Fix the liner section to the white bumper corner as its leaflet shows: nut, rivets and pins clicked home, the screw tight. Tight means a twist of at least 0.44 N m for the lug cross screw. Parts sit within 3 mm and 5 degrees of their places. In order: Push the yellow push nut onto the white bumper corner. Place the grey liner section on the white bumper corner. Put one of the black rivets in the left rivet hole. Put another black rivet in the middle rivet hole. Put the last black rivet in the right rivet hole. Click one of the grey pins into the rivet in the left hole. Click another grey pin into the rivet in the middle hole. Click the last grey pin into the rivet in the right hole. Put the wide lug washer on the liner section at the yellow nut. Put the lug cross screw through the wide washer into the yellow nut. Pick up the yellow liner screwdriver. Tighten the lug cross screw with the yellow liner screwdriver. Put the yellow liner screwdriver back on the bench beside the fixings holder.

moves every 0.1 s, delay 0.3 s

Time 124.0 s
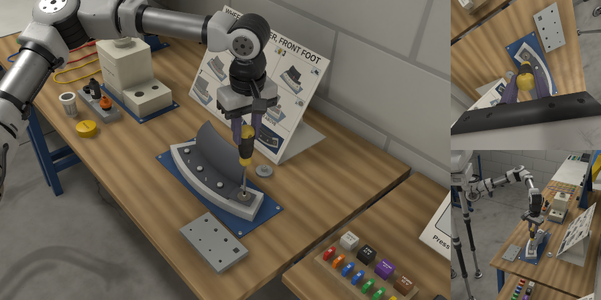C542 R509652425501600500408501460031e421595448

R500506500500561501500
R500506500500562501500
R500506500499562501500
R499506501499562501500
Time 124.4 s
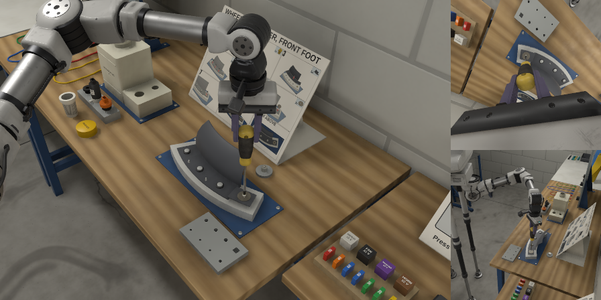C542 R509652425500600500404500527031e422600449

R499506500499562501500
R500506500499562501500
R500506500499562501500
R500506500499562501500
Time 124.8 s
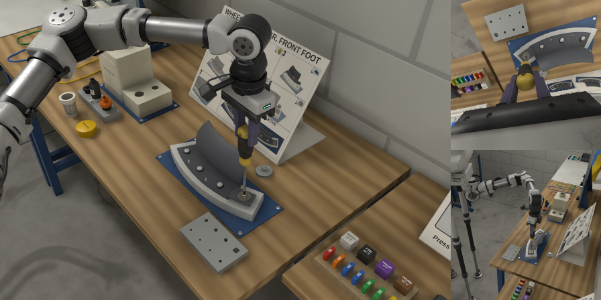C542 R509652425500600500459500591031e422605450

R500506500499562501500
R500506500499562501500
R500506500499562501500e499503501
R500506500500562501500e498496500
